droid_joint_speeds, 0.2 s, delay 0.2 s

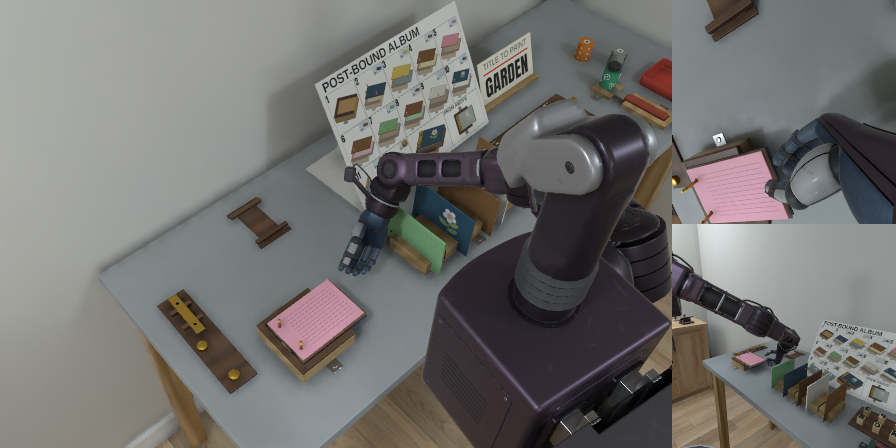R joints 59 29 -88 57 116 -62 63, 483 -54 875, -49 83 -28, 33 -12 -94, 15, tips 12 26 104, 18 53 105, 3 53 105, -11 53 102, -23 55 92. Torso joints 771. Base. Camera -155 359 1895, 55 -34 -77, -53 -85 0

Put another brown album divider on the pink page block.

[-0.02, 0.48, -0.02, 0.84, -0.50, 0.80, 0.31, 0.82, 0.000, 0.000, 0.000, 0.000, 0.000, 0.000, 0.000, 0.000, 0.000, 0.000, 0.000, 0.000, 0.000, 0.000, 0.000, 0.000, 0.000, 0.000, 0.00]
